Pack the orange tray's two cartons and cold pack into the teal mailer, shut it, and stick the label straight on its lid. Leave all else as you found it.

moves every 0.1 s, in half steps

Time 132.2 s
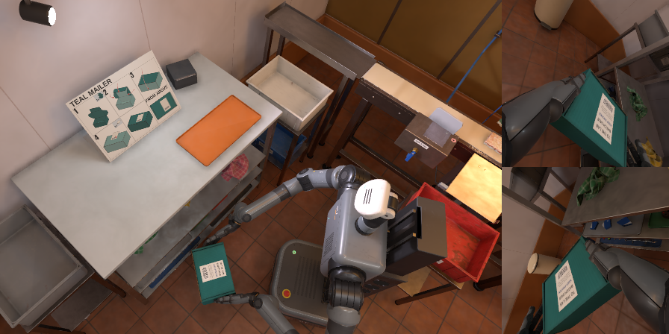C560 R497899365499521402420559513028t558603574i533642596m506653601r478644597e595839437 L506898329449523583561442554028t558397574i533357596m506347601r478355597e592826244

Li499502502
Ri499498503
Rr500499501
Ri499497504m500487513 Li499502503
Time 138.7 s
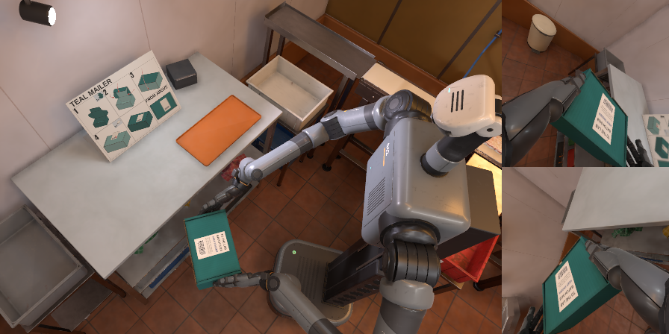C560 R497791365499521402420559513028t558603574i533643597m506652602r478644598e595732437 L506789329449523583561442554029t558397574i533357596m506346601r478355596e592719243

R509448482i500498502m500488511r500502495e497460493 L498446515r501501501e499460502
R506458483m500486513r500502494e494462487 L498458515m500514513r501502502e502468508
Rr500501499e493476484 L497476517r501502502e504484509
Lr501502502
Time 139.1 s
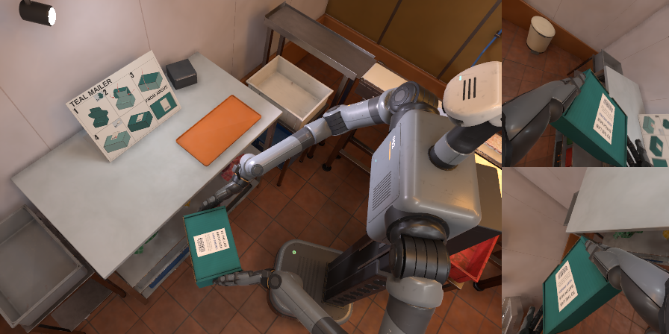C560 R497785365499521402420559513029t558603574i533643596m506653601r478646593e595724437 L506783329449523583561442554028t558397574i533357597m506347601r478356597e592712244

Rr500500502 L498492515r501502502
Rr500498503 Lr501502502
R507490481m500486514r500498503 Li499501501
Li499501501r501502502
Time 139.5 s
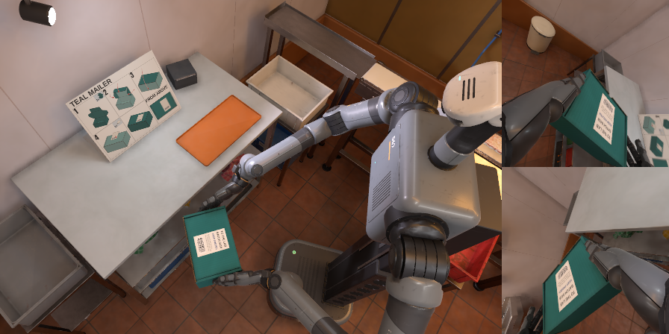C560 R497785365499521402420559513029t558603574i533643596m506653601r478645596e595724437 L506783329449523583561442554028t558397574i533357597m506347601r478356597e592712244

Lr501502502 B501500501
B502500503
Lm500513512r501501502 B503500505
Lr501501502 B504500507
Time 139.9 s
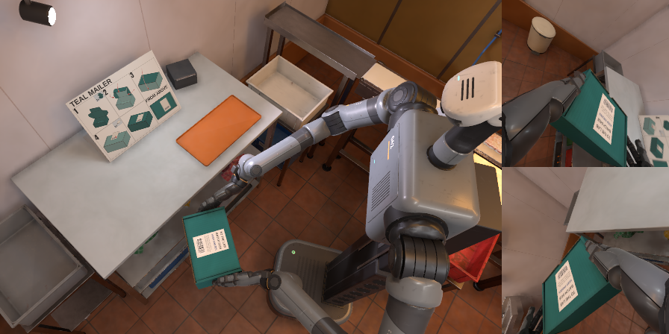C560 R496785364500521402420559513029t558603574i533643596m506653601r478645596e594724437 L505783328448523582561442554028t558397574i533357597m506347601r478356597e592712244

Ri500497503r500499501 Li499501500r501502503 B506500509
Lr501502502 B507500511
Lr501502502 B508500513
Ri500497504r500499501 Li499500501r501502502 B509500514
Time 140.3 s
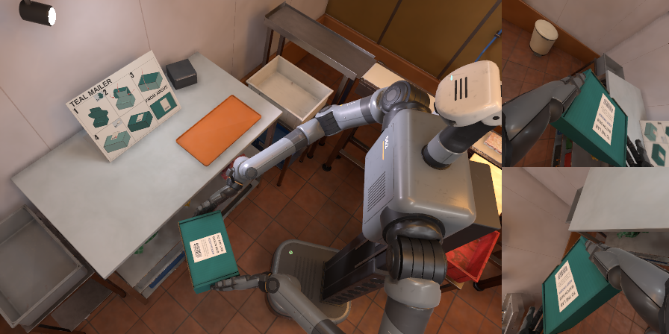C560 R492785361503521402420559510028t558603574i533643596m506653602r478644597e588724436 L503783324445523580559442556028t558397574i533358596m506347601r478356597e593712243

Li500499500r501502502 B509500514
Li499500501r501502502 B510500514
Lm500513513r501502502 B510500515
Ri500498502m500487513r500499501 Li499501502r501502503 B511500516
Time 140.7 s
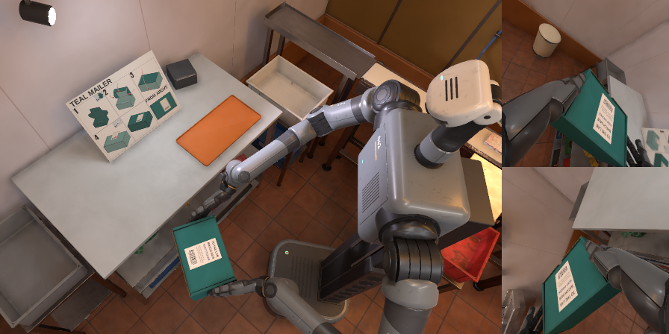C560 R487785355508521403419559506028t558603574i533643597m506653602r478644597e580724435 L500783320442523578556442559028t558397574i533357596m506347601r478356597e593712243

Li499501501r501502503 B510500515
Li499500500r501502503 B510500515
Ri500497503m500488512r500499502 Li499501500r501502503 B509500514
Li499501501r501502502 B509500513
